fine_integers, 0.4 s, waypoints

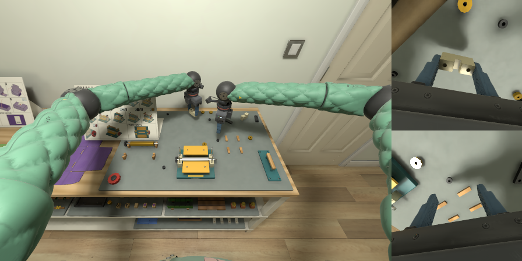R 735 -135 109, -1 0 -100, 93 -36 -1, 72. L 901 15 81, 1 0 -100, -77 -64 -1, 58. Base. Camera 150 -3 665, 71 0 -71, 0 -100 0
73466,-13494,10888,-25891,-17721,73,7184,90123,1503,8119,-28383,13270,-173,5758,0,0,0

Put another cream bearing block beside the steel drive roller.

83163,-23960,9591,-28222,-13750,41,7184,76133,3936,13244,-26244,17237,2,4339,0,2,-4
